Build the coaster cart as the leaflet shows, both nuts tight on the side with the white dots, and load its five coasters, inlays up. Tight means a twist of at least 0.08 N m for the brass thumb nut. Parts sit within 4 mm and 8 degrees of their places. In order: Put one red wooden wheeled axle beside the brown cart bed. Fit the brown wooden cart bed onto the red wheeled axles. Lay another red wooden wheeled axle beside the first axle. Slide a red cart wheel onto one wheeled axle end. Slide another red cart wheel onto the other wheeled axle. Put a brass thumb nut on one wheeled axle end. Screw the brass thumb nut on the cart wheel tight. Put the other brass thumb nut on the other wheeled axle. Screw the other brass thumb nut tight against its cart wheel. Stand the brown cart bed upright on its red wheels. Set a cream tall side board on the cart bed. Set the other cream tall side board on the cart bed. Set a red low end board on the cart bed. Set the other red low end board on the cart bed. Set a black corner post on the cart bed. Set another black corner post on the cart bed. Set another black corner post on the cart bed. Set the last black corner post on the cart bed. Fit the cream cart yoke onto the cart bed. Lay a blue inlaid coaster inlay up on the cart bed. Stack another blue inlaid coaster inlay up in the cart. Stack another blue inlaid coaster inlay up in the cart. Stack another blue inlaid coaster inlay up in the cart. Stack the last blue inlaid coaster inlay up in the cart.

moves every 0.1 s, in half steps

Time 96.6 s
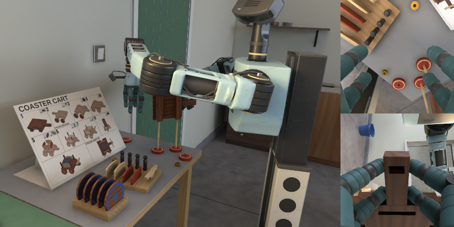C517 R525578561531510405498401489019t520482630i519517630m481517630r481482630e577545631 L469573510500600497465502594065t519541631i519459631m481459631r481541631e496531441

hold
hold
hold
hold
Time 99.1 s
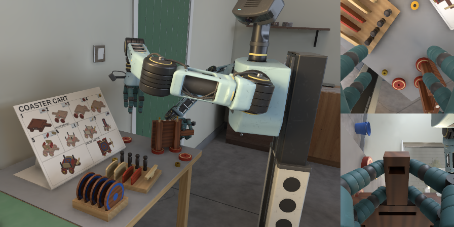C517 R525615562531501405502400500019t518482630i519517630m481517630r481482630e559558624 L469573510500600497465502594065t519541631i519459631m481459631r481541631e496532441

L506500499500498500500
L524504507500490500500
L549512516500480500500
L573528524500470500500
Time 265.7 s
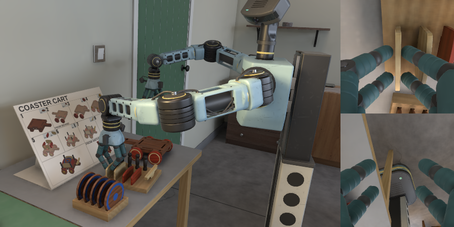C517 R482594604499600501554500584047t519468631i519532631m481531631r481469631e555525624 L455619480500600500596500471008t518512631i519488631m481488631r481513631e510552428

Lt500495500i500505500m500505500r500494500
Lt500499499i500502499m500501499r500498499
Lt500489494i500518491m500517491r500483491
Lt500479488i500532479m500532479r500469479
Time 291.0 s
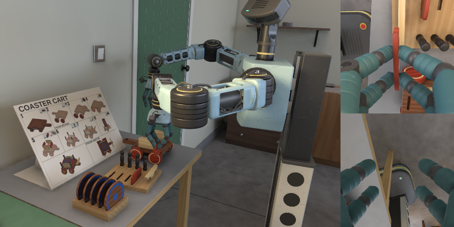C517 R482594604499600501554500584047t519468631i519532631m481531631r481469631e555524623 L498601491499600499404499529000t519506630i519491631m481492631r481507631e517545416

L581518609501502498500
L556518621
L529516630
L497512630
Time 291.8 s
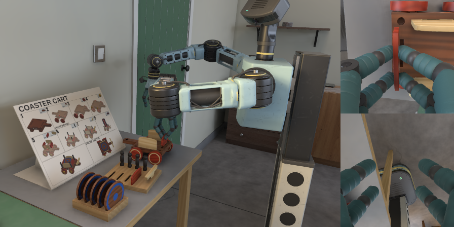C517 R482594605499600501554500584047t519468631i519532631m481531631r481469631e555524623 L500607528501600499405501530000t519506630i519491631m481492631r481507631e502550451

L491512513
Lt499475483i500540467
hold
hold
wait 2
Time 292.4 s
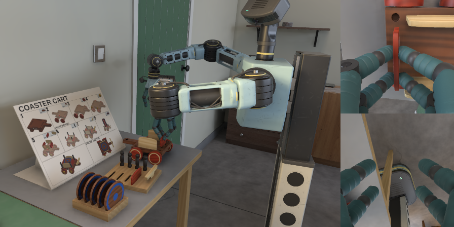C517 R482594604499600501554500584047t519468631i519532631m481531631r481469631e555524623 L499608529500600500405500530000t518506630i519491631m481492631r481507631e502551452

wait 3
L500506500499502497500
L501512503497504493500
L502516504
L502512501
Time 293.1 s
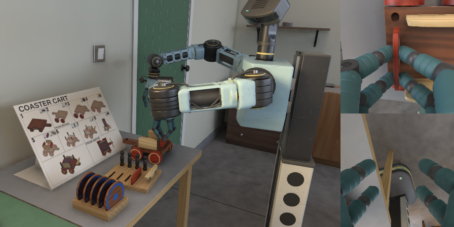C517 R482594604499600501554500584047t519468631i519532631m481531631r481469631e555524623 L499609529502600499405503532000t518506630i519491631m481492631r481507631e502552454

L503508499
hold
L501506498501500498500
hold
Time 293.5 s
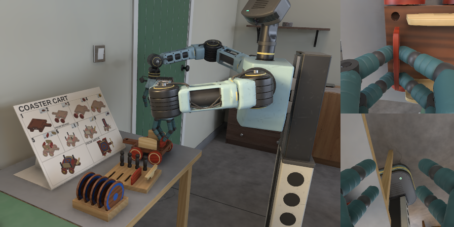C517 R482594605499600501554500584047t519468631i519532631m481531631r481469631e555524623 L499610530503600498405503532000t518506630i519491631m481492631r481507631e502552454

L501506498
hold
L501496498
L501488498
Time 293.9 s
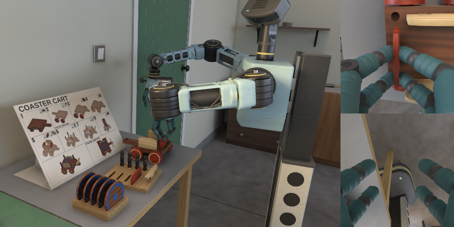C517 R482594604499600501554500584047t519468631i519532631m481531631r481469631e555524623 L499609530503600498405504532000t518506630i519491631m481492631r481507631e502552454

L501488498
Lt500475484i500539468m500541466
hold
hold
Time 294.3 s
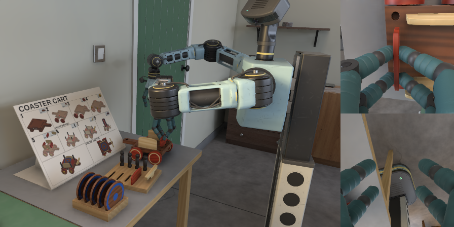C517 R482594604499600501554500584047t519468631i519532631m481531631r481469631e555524623 L499608530504600499405504532000t519506630i519491631m481492631r481507631e502551454

hold
L503504499
L503510499501500498500
L503512499
L503510499
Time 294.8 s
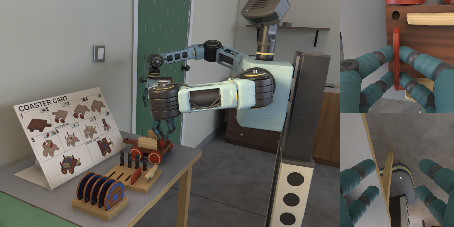C517 R482594605499600501554500584047t519468631i519532631m481531631r481469631e555524623 L500610530504600499405504532000t519506630i519491631m481492631r481507631e502552454

L503506499
hold
hold
hold
L501506498
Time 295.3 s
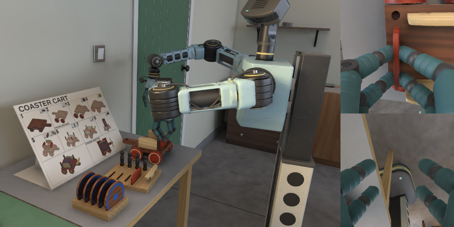C517 R482594605499600501554500584047t519468631i519532631m481531631r481469631e555524623 L500610530504600499405504532000t519506630i519491631m481492631r481507631e502552454

L501510498t500481489i500532478m500533476r500468478
L501510498t500493497i500512494m500513494r500488494
Lt500501500i500499500m500499500r500501500
Lt500503500i500497500m500497500r500503500
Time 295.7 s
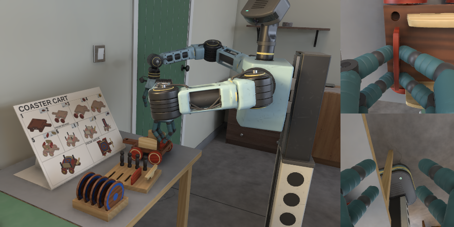C517 R482594604499600501554500584047t519468631i519532631m481531631r481469631e555524623 L500612530504600499405504532001t519508630i519490631m481491631r481508631e502553454

Lt500505500i500495500m500495500r500505500
Lt500506500i500495499m500494499r500507499
Li500496500m500496500r500505500
Lt500503501i500499500m500498500
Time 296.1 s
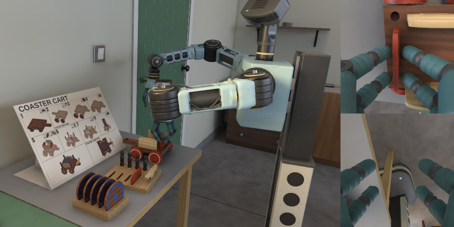C517 R482594605499600501554500584047t519468631i519532631m481531631r481469631e555524623 L499612530504600499405504532011t519513630i519485631m481486631r481513631e502553454

hold
hold
L501476498
L501452496
L494440477i500499500
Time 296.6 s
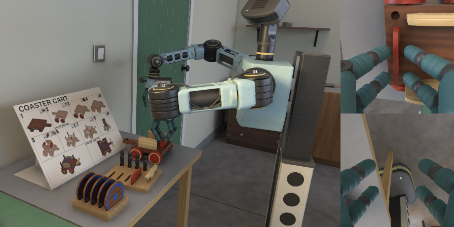C517 R482594605499600501554500584047t519468631i519532631m481531631r481469631e555524623 L499609530504600499405504532014t519515631i519485631m481485631r481515631e502552454

L485444454
L473456422501498503500
L464468399i500501500
L458478383i500501500
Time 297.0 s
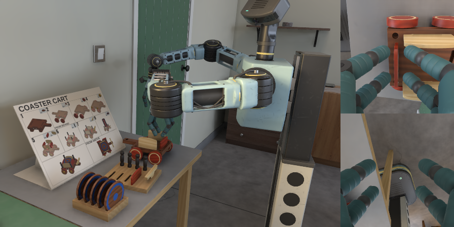C517 R482594605499600501554500584047t519468631i519532631m481531631r481469631e555524623 L495600519503600500405503531014t519515631i519484631m481485631r481515631e503548443

L457486377499498502500e538484400
L455494376e545484400
L455500376499498502500m500501500r500499500
L457510377499498502500
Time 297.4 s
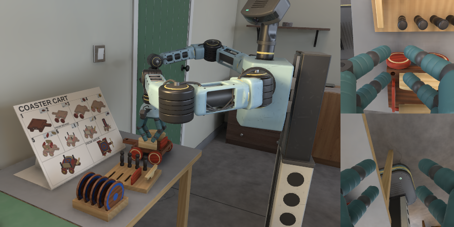C517 R482594604499600501554500584047t519468631i519532631m481531631r481469631e555524623 L487599498502600501405502530014t519515631i519485631m481485631r481515631e511546425

L456518379
L460538387498498503500
L466554400498498503500
L477562430
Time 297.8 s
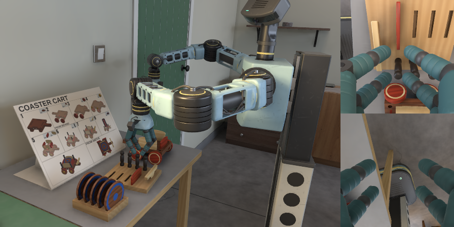C517 R482594604499600501554500584047t519468631i519532631m481531631r481469631e555524623 L480605478501600501404501529013t519515631i519485631m481486631r481514631e520546413

L488558461499498502500
L497540483
hold
L503506499499500502500
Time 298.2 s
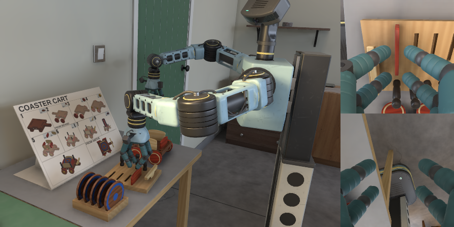C517 R482594604499600501554500584047t519468631i519532631m481531631r481469631e555524623 L478612473501600500404501528013t519515631i519485631m481486631r481514631e523548411

hold
L502498501
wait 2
L502498501
hold
L502498501
hold
L502498501
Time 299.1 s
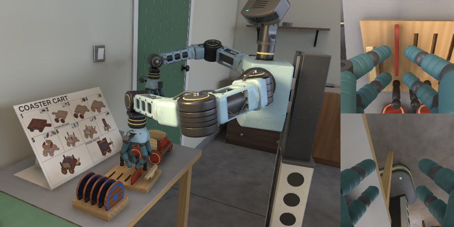C517 R482594604499600501554500584047t519468631i519532631m481531631r481469631e555524623 L478613473500600500404500528013t519515631i519485631m481486631r481514631e522548411

hold
hold
L503516502
L507534504
L507544504
